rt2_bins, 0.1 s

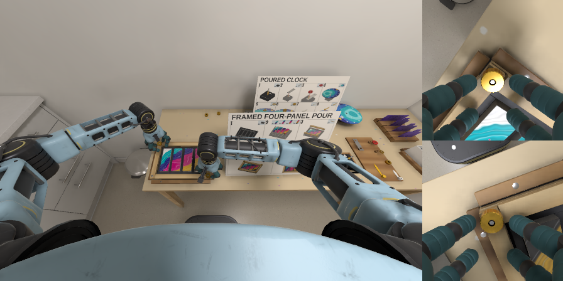R 346 10 43, 0 0 -100, 33 94 0, 29, tips 19 -23 131, 19 23 131, -19 22 131, -19 -22 131. L 482 254 43, -1 -1 -100, 60 -80 0, 28, tips 19 22 131, 19 -22 131, -19 -22 131, -19 22 131. Base. Head 0 57. Camera 124 1 647, 54 0 -84, 0 -100 0

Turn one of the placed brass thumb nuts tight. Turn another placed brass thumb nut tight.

0 128 131 128 128 128 170 188 128 128 128 128 128 128 128 128 128 128 128 128 131 127 128 128 128 172 190 128 128 128 128 128 128 128 128 128 128 128 128 128 128 128 128 128
